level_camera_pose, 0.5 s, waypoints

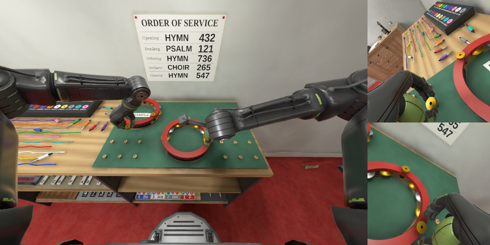R 102 421 306, -2 100 -2, 29 3 96, 38, tips 15 20 125, 23 73 125, 6 74 125, -10 40 66, -21 39 59. L -257 412 380, 0 100 0, 100 0 3, 20, tips 15 -29 124, 24 -64 125, 6 -64 125, -10 -42 57, -22 -41 51. Base. Head 0 46. Camera 517, 0 72 70, 100 0 0
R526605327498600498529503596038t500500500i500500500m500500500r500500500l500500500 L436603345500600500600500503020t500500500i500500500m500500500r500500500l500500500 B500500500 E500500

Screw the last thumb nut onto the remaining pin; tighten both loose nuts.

R526603327499600499464501593038l501500499 L466602334499600499599501483005t500490497i499505499m500505498r499499499l501501501
